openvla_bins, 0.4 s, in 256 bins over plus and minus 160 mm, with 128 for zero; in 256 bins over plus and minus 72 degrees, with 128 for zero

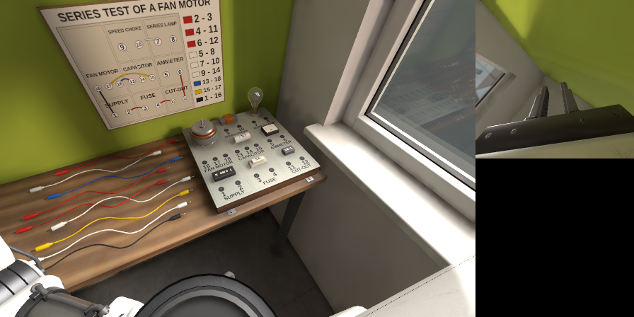R -392 -327 225, 32 -94 -9, -92 -33 20, 24. Base. Camera 568, 0 -68 -74

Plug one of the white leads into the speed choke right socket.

134 216 182 95 112 160 57 128 128 128
